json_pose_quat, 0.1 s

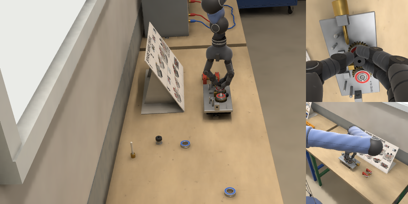R 564 -357 109, 1 1 -100, -95 31 0, 8, tips 0 -16 175, 15 7 175, -15 21 178. Base. Camera 829 1416 1124, 2 -85 -52, -100 3 -8
{"arm": {"position": [0.564, -0.357, 0.109], "rotation": [0.005, -0.587, 0.810, 0.002], "gripper": 0.008, "thumb": [0.000, -0.016, 0.175], "index": [0.015, 0.007, 0.175], "middle": [-0.015, 0.021, 0.178]}, "base": [0.000, 0.000, 0.000]}

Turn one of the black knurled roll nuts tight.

{"arm": {"position": [0.565, -0.353, 0.111], "rotation": [0.007, -0.585, 0.811, 0.001], "gripper": 0.012, "thumb": [0.000, -0.019, 0.175], "index": [0.015, 0.010, 0.175], "middle": [-0.015, 0.023, 0.179]}}
